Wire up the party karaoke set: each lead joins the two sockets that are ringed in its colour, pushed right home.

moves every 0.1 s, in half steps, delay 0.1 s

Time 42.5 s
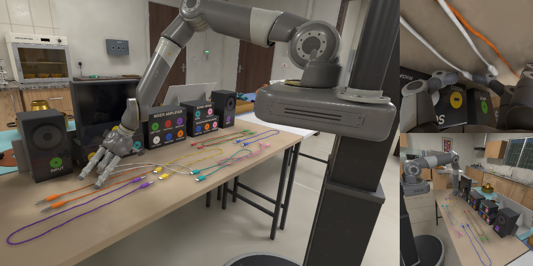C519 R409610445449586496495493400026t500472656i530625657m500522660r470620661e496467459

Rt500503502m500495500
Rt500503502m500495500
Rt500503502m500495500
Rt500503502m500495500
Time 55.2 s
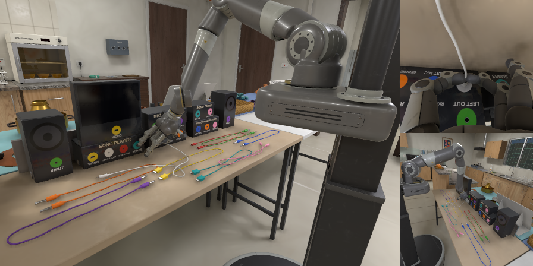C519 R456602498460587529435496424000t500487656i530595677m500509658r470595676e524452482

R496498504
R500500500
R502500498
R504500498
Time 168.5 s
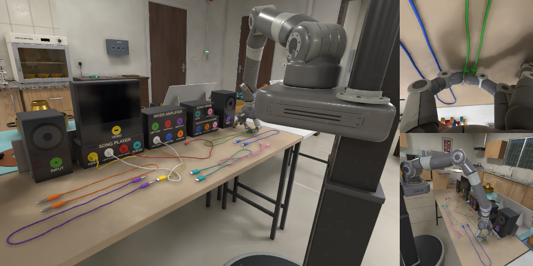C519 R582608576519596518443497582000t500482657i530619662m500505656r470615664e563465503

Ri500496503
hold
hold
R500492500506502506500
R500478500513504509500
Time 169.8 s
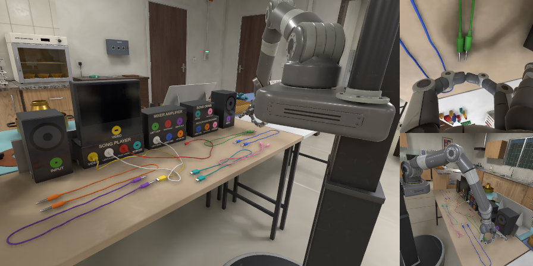C519 R595600586511595530445480581000t500488659i530624657m500508660r470624657e580459502

Ri500492506r500493506
Ri500494505r500492506
Ri500494505r500493506
R500498500500500496500t500501499i500497503m500498499r500495503
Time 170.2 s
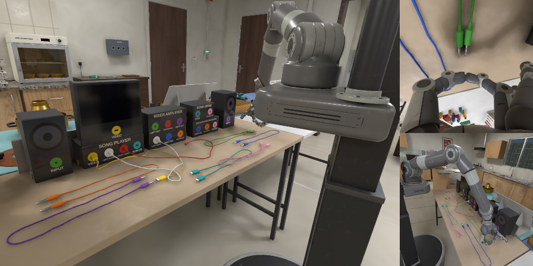C519 R596600587510595531445480581000t500488658i530617663m500507660r470617663e581460502

R498492500499498490500t500495499i500502499m500505500r500502498
R496484500499498484500t500489500i500508493m500514501r500509493
R500478498499500476500t500487501i500509493m500516500r500511491
R500476498499500474500t500491500i500507494r500507494
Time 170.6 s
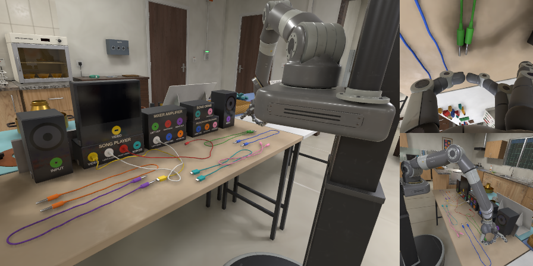C519 R596599587516594530443484581005t500483658i530618663m500512660r470617663e574459502

R498482500499500480500
R500490500499500488500m500502500r500505496
hold
Rr500504496
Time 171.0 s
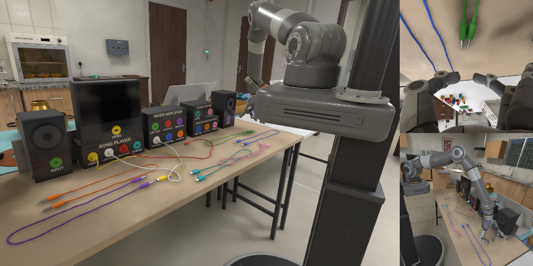C519 R596595587529591530441493581025t500475658i530625657m500524660r470621660e561460501

Rr500501499
hold
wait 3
R498500500
hold
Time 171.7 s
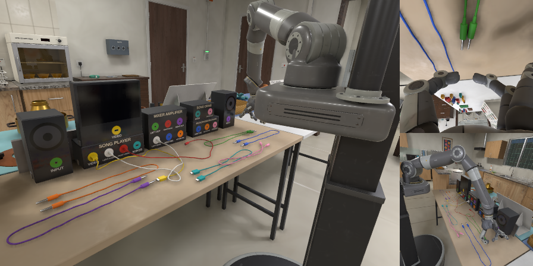C519 R596595587530591530441493581026t500474658i530625657m500524660r470625657e560460500

hold
hold
R498486494t500505500m500495500
R491472484
R480454467498498502500t500501500m500499500
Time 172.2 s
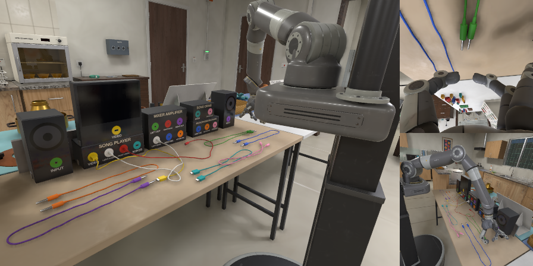C519 R595594587530591530441493581024t500475658i530625657m500523660r470625657e560459500

R469442452496496504500t500502499i500499501m500496498r500497502
R456444440494496506500t500501500i500500499m500499500r500499500
R444456433490496509500t500501499i500499501m500495499r500499501
R432474434490494509500t500505497i500496503m500491496r500496504
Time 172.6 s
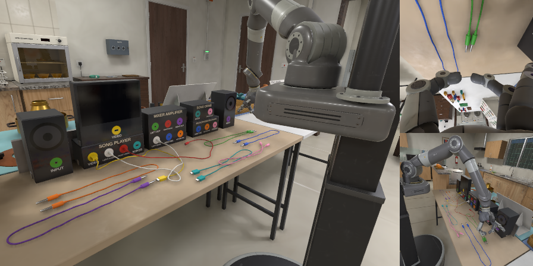C519 R589582577526592529440493579017t500478657i530624658m500518659r470623658e558445493

R426492436490494509500t500502500i500502498m500498500r500501500
R423514442490496509500t500500501i500503497m500504502r500502498
R423534452490496509500
R428554464490494507500
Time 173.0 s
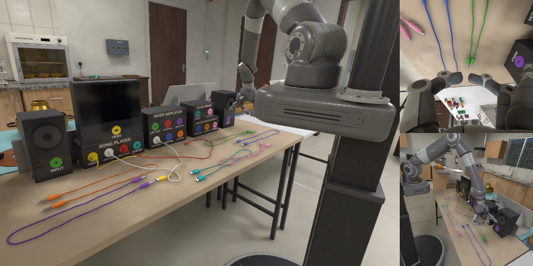C519 R575579564520595525437493577010t500481657i530622659m500514658r470622659e555436486

R438564476490494507500
R457564486494496506500
R476554495496498504500
R488536499
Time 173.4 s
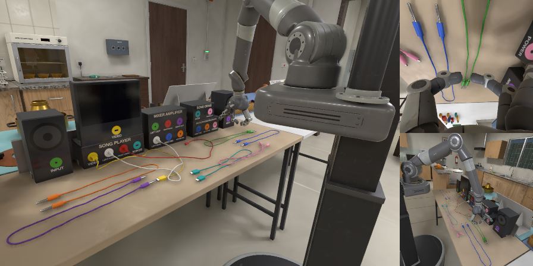C519 R559593557514597519434495575015t500480657i530624657m500518660r470625657e551443490

R496518500500500502500
hold
R500500500
hold
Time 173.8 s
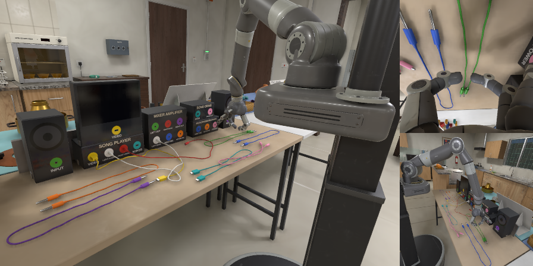C519 R558599556513598518434495575016t500480657i530624657m500519660r470625657e550447492

R500500500
hold
hold
hold
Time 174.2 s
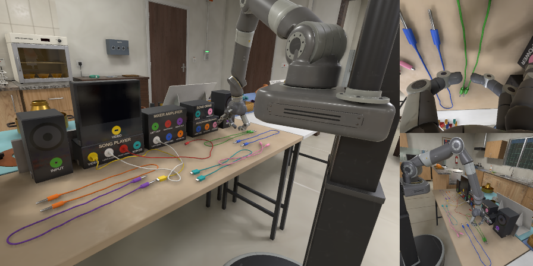C519 R558599557513598518434495575016t500480657i530624657m500519660r470625657e551447492

R498512500500502500500
R498526502500504502500
R498538502500504502500
R498544502500504500500
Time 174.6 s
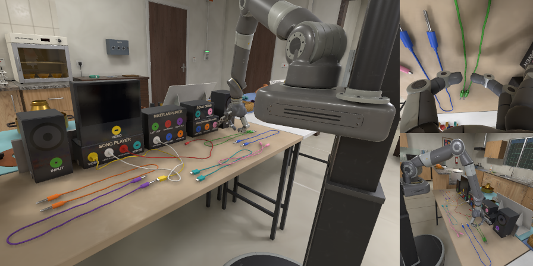C519 R557603557512598518435495576016t500480657i530624657m500519660r470625657e550449493

R498540500
R498528500
R500516500
R500510500
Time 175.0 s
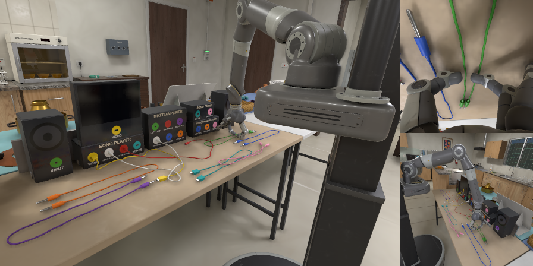C519 R557610557513598517436495577016t500480657i530624657m500519660r470625657e549456496

R500508500
hold
Rt500504501m500495500
hold
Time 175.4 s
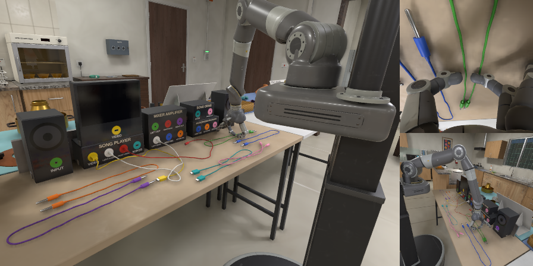C519 R557611557513598517436495577015t500480656i530624657m500518660r470625657e549457497

hold
Rt500502502m500496501
Rt500502502m500496501
Rt500502502m500496501
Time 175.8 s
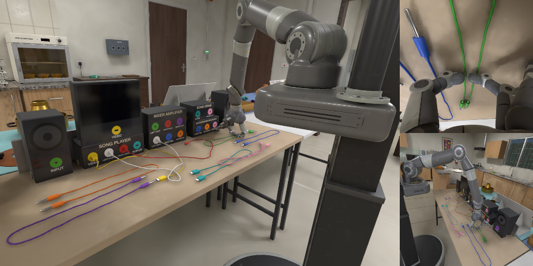C519 R557611557513598517436495577006t500484656i530624657m500514659r470625657e549457497

Rt500503501m500495500
Rt500503501m500495500
Rt500503501m500495500
Rt500503501m500495500
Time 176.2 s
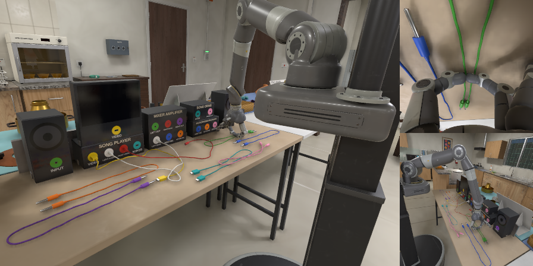C519 R557611557513598517436495577000t500488657i530624657m500508660r470625657e549457497

Rt500503501m500500501
Rt500503499i500499501m500494497r500499501
Rt500511493i500494505m500481487r500495505
Rt500517488i500493506m500470477r500493506
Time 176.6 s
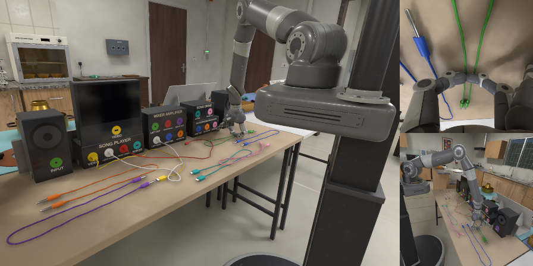C519 R557610557513598518436494577000t500489657i530624657m500508660r470624657e549457497

Rt500520486i500492506m500467473r500493506
Ri500492506r500492506
Ri500492506m500467473r500492506
Rt500520485i500492506r500492506
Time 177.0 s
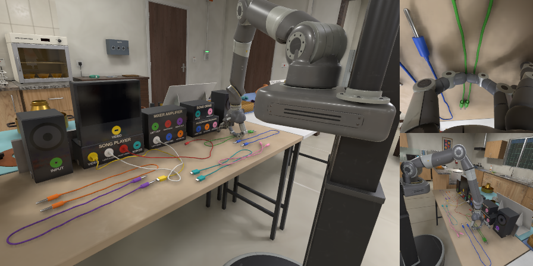C519 R557610557512598518436494577000t500489657i530618663m500508660r470615665e549457497

Rr500492505
R500504498500502502500i500492506m500467472r500492505
R500496498506504506500r500493504
R497488490510504507500t500521485i500492505r500493504
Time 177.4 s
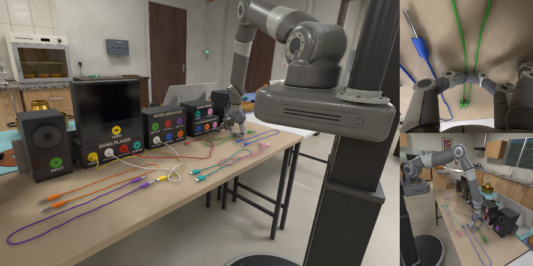C519 R557610557511598519437492577000t500489658i530614666m500507661r470606671e550456497

R489482477513504509500i500492505m500466472
R478484465511502509500t500518487i500492505m500470476r500495503
R472490458506502506500t500516489i500492505m500473480r500493503
R469494454t500513492i500491505m500478485
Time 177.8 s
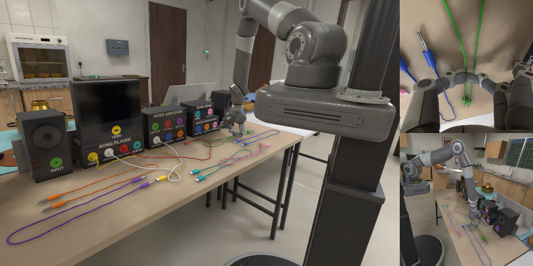C519 R553607552505596527440481578000t500489658i530604672m500507661r470599675e550451494

R467496454502500502500t500511494m500481488r500497501
R465498454t500511493i500497501r500498501
R467500454
R465500456m500481487r500499500
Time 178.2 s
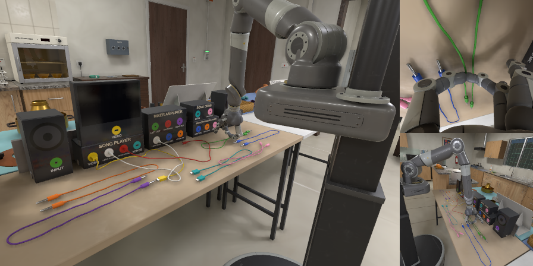C519 R546606541503596528441479578000t500489659i530596676m500507662r470594677e543447489

R465500454i500498500r500500499
R470500458r500501499
R476502469
R487502483
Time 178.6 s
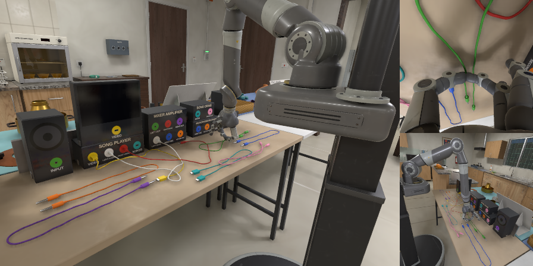C519 R539606532503596528441479578000t500489659i530594676m500507662r470593677e534446484

R496500492
R500500498r500501500
hold
hold
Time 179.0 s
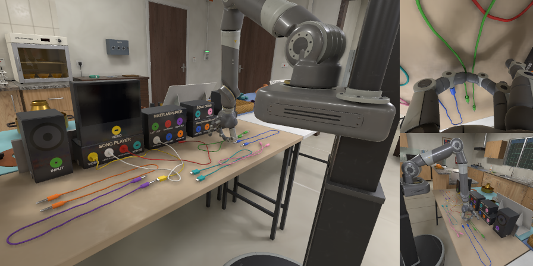C519 R538606530504596528441479578000t500489659i530594676m500507662r470594676e532445483

hold
hold
hold
hold
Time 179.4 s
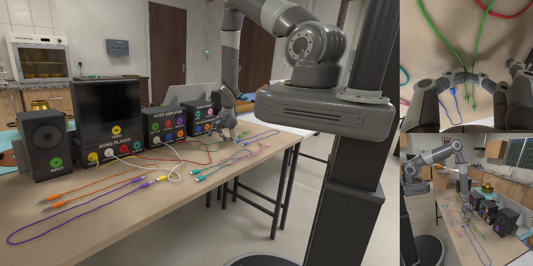C519 R538607530504596528441479578000t500489659i530594676m500507662r470595677e532446483

Rt500510493i500501500m500482488r500501499
Rt500503495i500511495m500492492r500510495
Rt500492499i500520489m500507497r500517491
Rt500486500i500522487m500516499r500522487
Rt500484503i500518487m500518501r500517488
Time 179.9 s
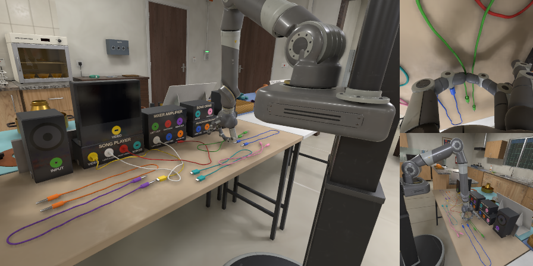C519 R538607530504596528441479578000t500488657i530605671m500508659r470604672e532446483

Rt500491501i500512490m500511501r500511491
hold
Rt500499499r500509492
hold
